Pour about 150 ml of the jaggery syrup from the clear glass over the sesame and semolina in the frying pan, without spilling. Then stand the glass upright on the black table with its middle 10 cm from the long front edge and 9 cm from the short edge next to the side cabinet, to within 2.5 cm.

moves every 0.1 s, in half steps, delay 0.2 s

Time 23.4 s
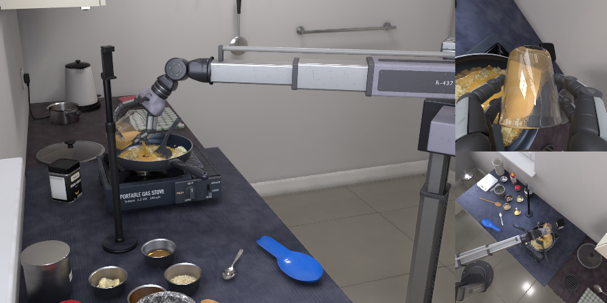C521 R424638652435576494431444545074t519453646i518543646m482542646r482454646e489591652

R500498504489512501500
R500498504494508501500
R501498502496504500500
hold
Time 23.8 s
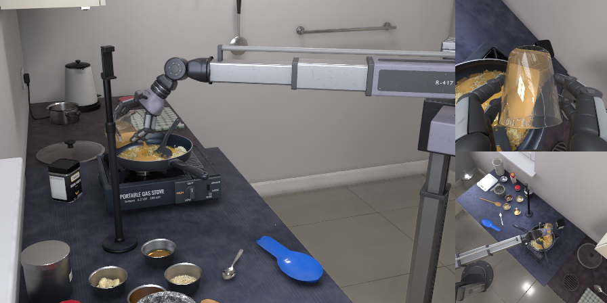C521 R424638653434575494435448555074t519453646i518543646m482542646r482454646e489591652

hold
hold
hold
hold
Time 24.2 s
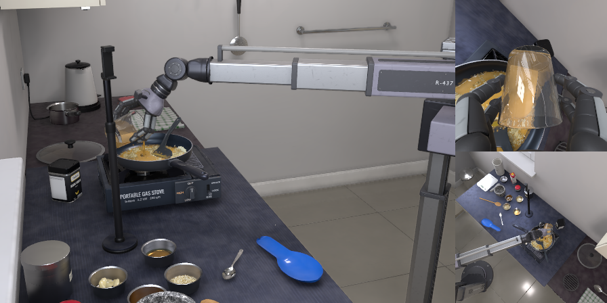C521 R424638653434575494435448556074t519453646i518543646m482542646r482454646e489591652

hold
R502498499503496501500
R503498498507492501500
R505498493514484501500
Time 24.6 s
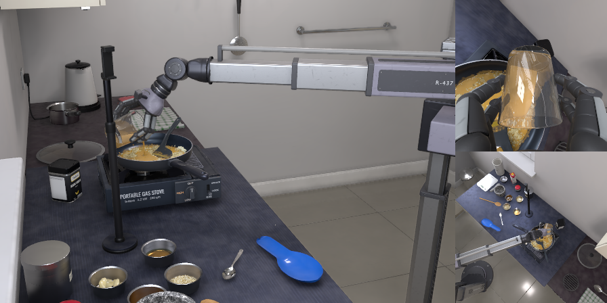C521 R424638653434575494435448555074t519453646i518543646m482542646r482454646e489591652

R506498490522476502500
R506498490524470502500
R507498492524470502500
R508498491524472502500
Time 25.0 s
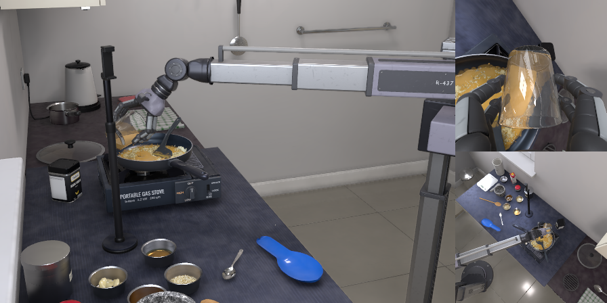C521 R425638651435575494428440536074t519453646i518543646m482542646r482454646e490591651

R508498491524472502500
R508498491524470502500
R508498491524470502500
R509498492524472502500
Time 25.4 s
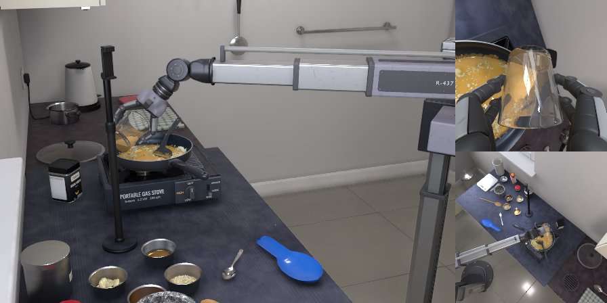C521 R426638649435575494424435508074t519453646i518543646m482542646r482454646e491591649

R509498492524472502500
R509496495525472504500
R509494495524472505500
R510492497525470507500
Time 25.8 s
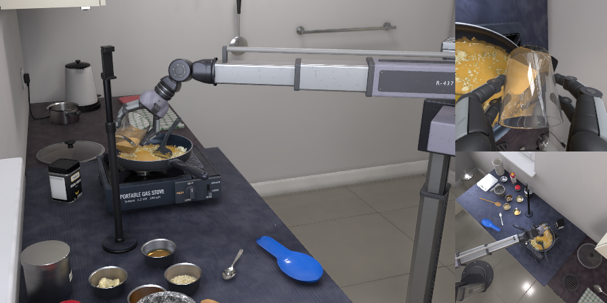C521 R428638648434575494427434481074t519453646i518543646m482542646r482454646e493591648

R510488497526472509500
R508486498525472511500
R506484499525474511500
R504486502526474513500
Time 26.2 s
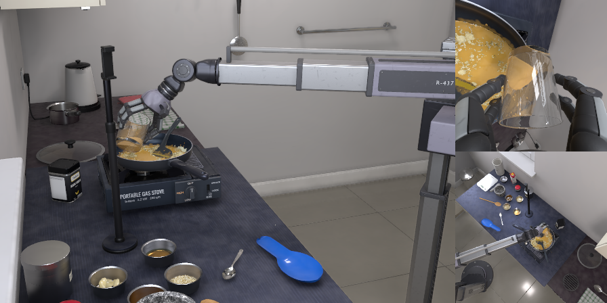C521 R429635647431572493440437451074t519453646i518543646m482542646r482454646e496591647

R505484504526474513500
R509484508526474513500
R515484514526476513500
R522488522527476512500
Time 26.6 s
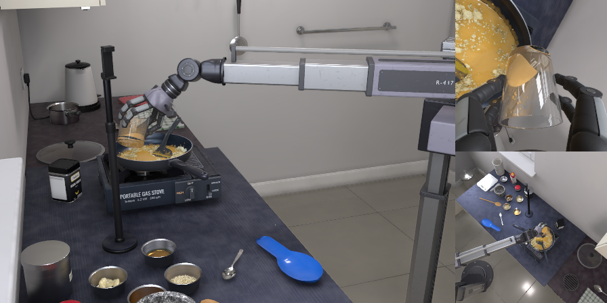C521 R430632648426566493457444430074t519453646i518543646m482542646r482454646e500591648

R530492529528478509500
R544496537530478504500
R555498545531478501500
R567500554532476500500
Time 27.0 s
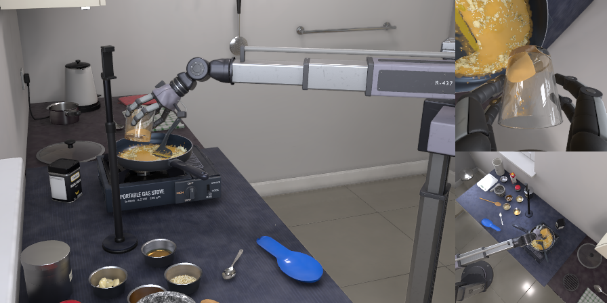C521 R436631654423564494470456415074t519453646i518543646m482542646r482454646e508591653

R578504561532478500500
R584504567530480499500
R586504571530480499500
R584502575527482499500
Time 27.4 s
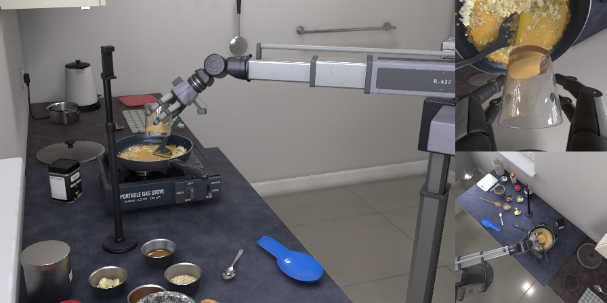C521 R453631668424565496487479403074t519453646i518543646m482542646r482454646e522591662

R579502579524484498500
R573502588521488500500
R561500592518490499500
R551500598512496500500
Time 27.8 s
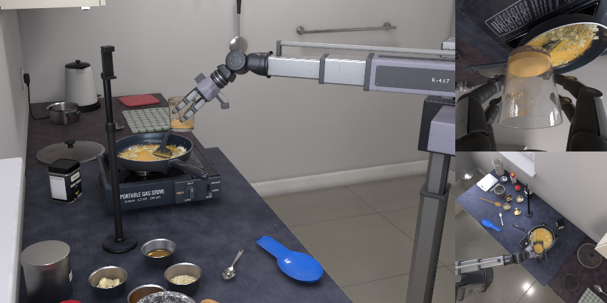C521 R469632686425566499498496400074t519453646i518543646m482542646r482454646e537591675

R542500603
R529500608502504499500
R515500608500506500500
R504500601500506500500
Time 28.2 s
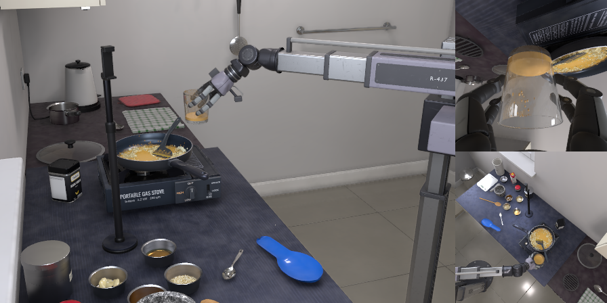C521 R476632705425566501498500400074t519453646i518543646m482542646r482454646e545591693

R498500593
R492500576500504500500
R491500560
R492500539
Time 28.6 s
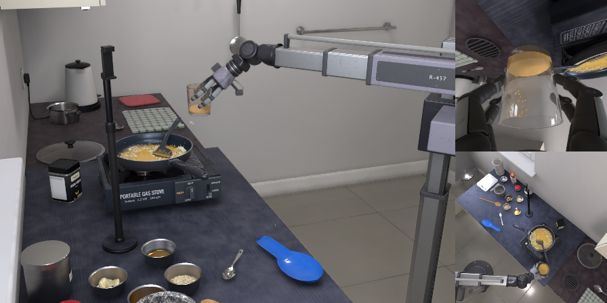C521 R476632726425566503495499400074t519453646i518543646m482542646r482454646e543591709

R497500523
R500500509
hold
hold
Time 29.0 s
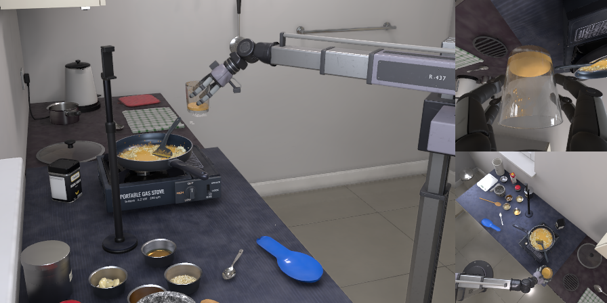C521 R475632730425566504495499400074t519453646i518543646m482542646r482454646e542591714

hold
R500498500
hold
hold
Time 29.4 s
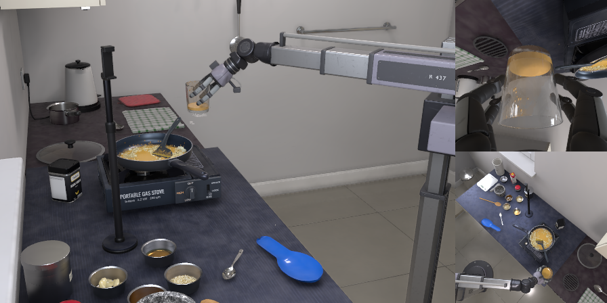C521 R475632730425566504495499400074t519453646i518543646m482542646r482454646e542591714

R502500499
hold
hold
hold
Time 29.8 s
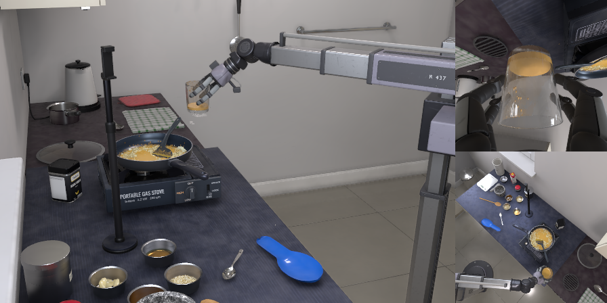C521 R475632730425566504495499400074t519453646i518543646m482542646r482454646e542591714

hold
hold
hold
hold
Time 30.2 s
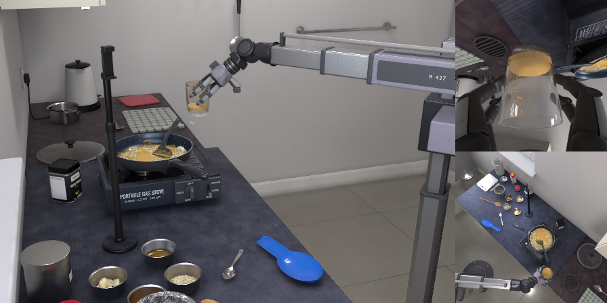C521 R475632730425566504495499400074t519453646i518543646m482542646r482454646e542591714

hold
hold
R502502499
R502510499e502514499
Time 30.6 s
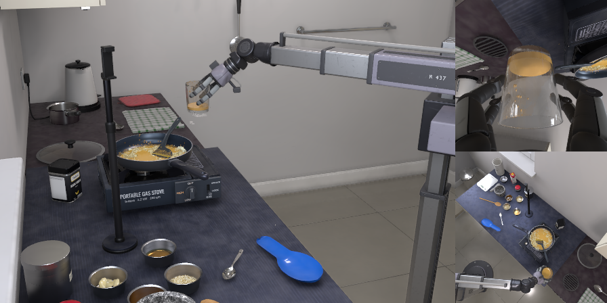C521 R475632730425566504495499400074t519453646i518543646m482542646r482454646e542591714

R500522500e502524499
R500534500e500536500
R500544500e499540498
R502554499e497546499
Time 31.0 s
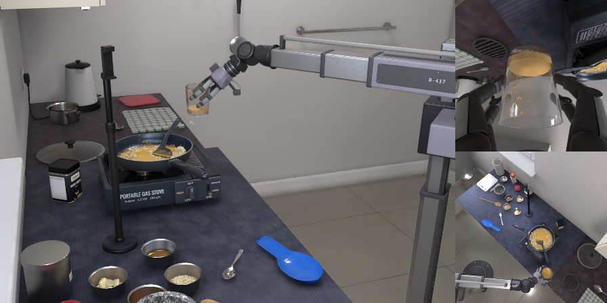C521 R474636730425566504495499400074t519453646i518543646m482542646r482454646e542595714

R503556501e497546499
R503554501501500502500e497544499
R503550501i501457488m501458488r501543489e499546498
R500550500e499544498
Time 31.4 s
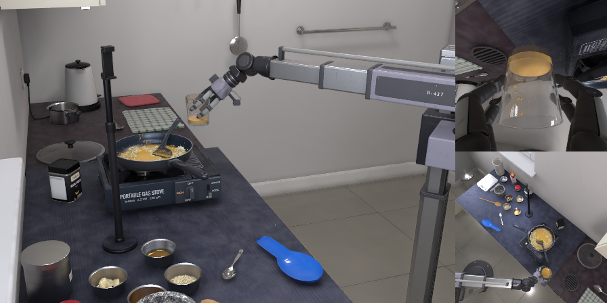C521 R475648730426567504495500400074t519453646i518543646m482542646r482454646e541606714

R500550500e500544500
R502548499i501457488m501458488r501543489e500544500
R502550499i501457488m501458488r501543489e500546500
R503550501i501457488m501458488r501543489e500544500
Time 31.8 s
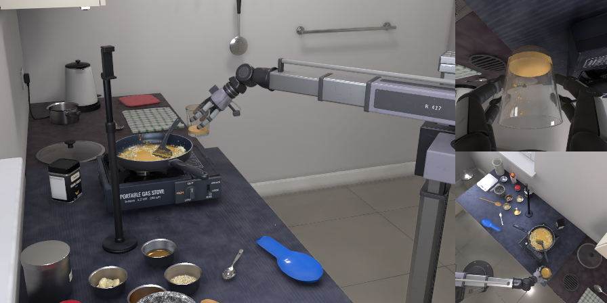C521 R475657730426567504495500400074t519453646i518543646m482542646r482454646e541616714

R500552500i501457488m501458488r501543489e500546500
R502552499i501457488m501458488r501543489e500546500
R502550499i501457488m501458488r501543489e500546500
R503548501i501457488m501458488r501543489e500544500
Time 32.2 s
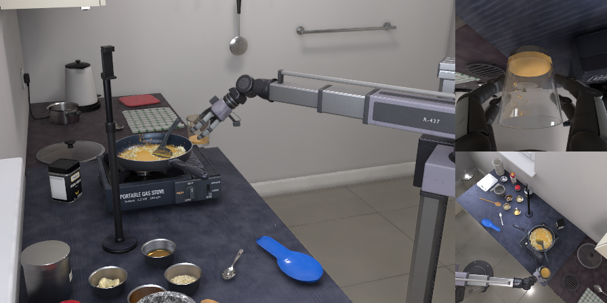C521 R475668730426567504495500400074t519453646i518543646m482542646r482454646e541626714

R501548502i501457488m501458488r501543489e500546500
R500544500i501457488m501458488r501543489e502546499
R502532499i501457488m501458488r501543489e503538498
R502518499i501457488m501458488r501543489e502524499
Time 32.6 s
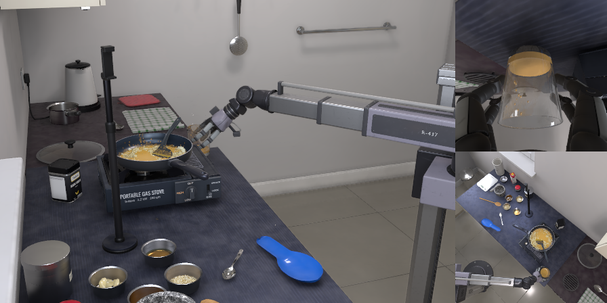C521 R475676731425566504495500400074t519453646i518543646m482542646r482454646e541635714

Ri501457488m501458488r502543489e500508500
Ri502457488m501458488r502543489
Ri502457488m502458488r502543489
Ri502457488m502458488r502543489
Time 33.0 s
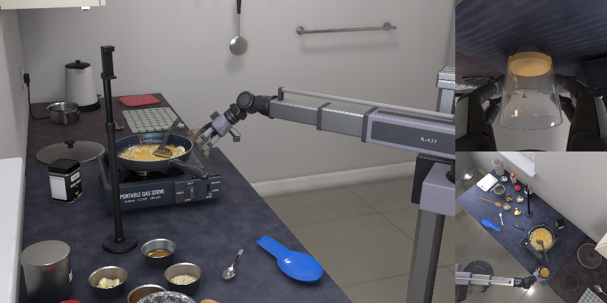C521 R475679730425566504495500400074t519453646i518543646m482542646r482454646e542638714

Ri502457488m502458488r502543489
Ri502457488m502458488r502543489
Ri502457488m502458488r502543489
Ri502457488m502458488r502543489
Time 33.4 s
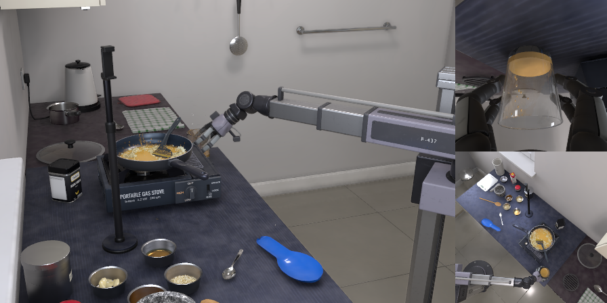C521 R475679730425566504495500400074t519453646i518543646m482542646r482454646e542638714

Ri502457488m502458488r502543489
Ri502457488m502458488r502543489
Ri502457488m502458488r502543489
Ri502457488m502458488r502543489
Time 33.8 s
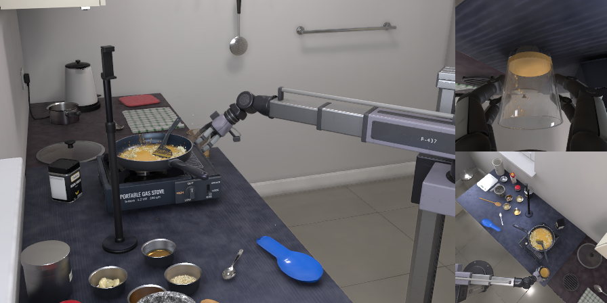C521 R475679730425566504495500400074t519453646i518543646m482542646r482454646e542638714

Ri502457488m502458488r502543489
Ri502457488m502458488r502543489
Ri502457488m502458488r502543489
Ri502457488m502458488r502543489
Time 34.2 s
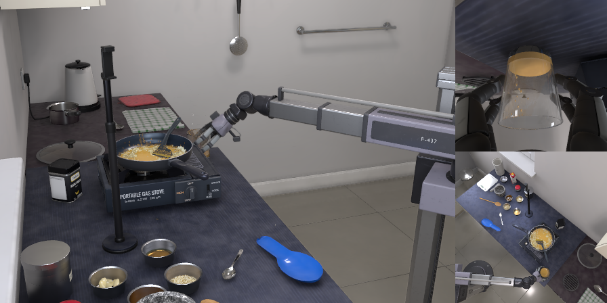C521 R475679730425566504495500400074t519453646i518543646m482542646r482454646e542638714

Ri502457488m502458488r502543489
Ri502457488m502458488r502543489
R500502500t499522498i501469494m501469494r501531495
Rt500506500i500491500m500491500r500509500
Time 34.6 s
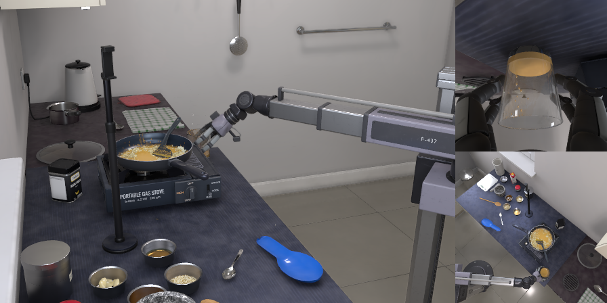C521 R475679730425566504495500400074t519453646i518543646m482542646r482454646e542638714

Rt500499500i500501500m500501500r500499500
Rt500499500i500501500m500501500r500499500
Rt500498500i500501500m500501500r500499500
Rt500498500i500502500m500501500r500498500
